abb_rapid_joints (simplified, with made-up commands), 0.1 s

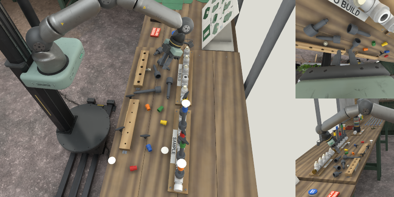R joints -22 61 -22 61 3 88 -26, 613 62 111, -40 -32 -86, 53 -84 6, 24. Torso joints 536. Camera 700 -746 959, -13 57 -81, 99 15 -5
MoveAbsJ [-22.0,60.8,-22.1,60.8,3.4,87.5,-26.0], v10, fine, tool0;
g_MoveTo 24.0;
Set_torso [535.9];

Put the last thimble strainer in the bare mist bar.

MoveAbsJ [-23.4,60.6,-22.6,63.9,6.8,88.2,-17.5], v200, fine, tool0;
